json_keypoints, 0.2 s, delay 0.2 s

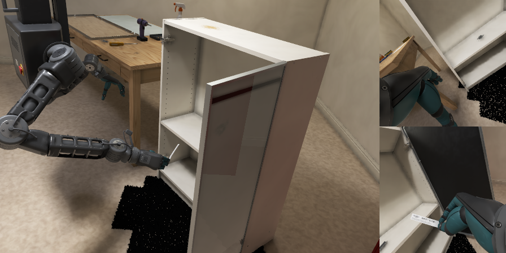R 314 -541 589, 82 21 -52, 30 -95 9, 0, tips 15 41 123, 17 54 125, 6 45 65, -10 42 58. L 345 49 643, 0 0 -100, -100 0 0, 96, tips 15 12 123, 21 -106 124, 4 -106 125, -13 -107 122. Base. Camera -274 -1396 1321, 56 68 -48, 80 -60 8
{"right": {"points": [214.6, -566.4, 652.0, 310.5, -531.6, 588.1, 316.5, -550.6, 589.9], "thumb": [14.6, 41.1, 123.4], "index": [16.5, 53.9, 125.2], "middle": [6.4, 44.8, 65.0], "ring": [-9.9, 42.4, 57.6]}, "left": {"points": [344.7, 49.0, 762.9, 286.7, 49.1, 642.9, 402.7, 49.1, 642.9], "thumb": [15.1, 12.0, 123.1], "index": [21.1, -105.6, 124.2], "middle": [4.0, -106.2, 125.3], "ring": [-12.6, -106.9, 121.5]}, "base": [0.0, 0.0, 0.000]}

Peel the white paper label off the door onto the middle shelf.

{"right": {"points": [311.7, -496.4, 660.7, 389.6, -460.7, 576.1, 397.2, -479.1, 577.7], "thumb": [15.6, 46.9, 122.0], "index": [17.3, 49.0, 123.2], "middle": [6.4, 44.4, 65.0], "ring": [-9.9, 42.6, 57.2]}, "left": {"points": [345.2, 49.1, 763.4, 287.2, 49.1, 643.4, 403.2, 49.1, 643.3]}}
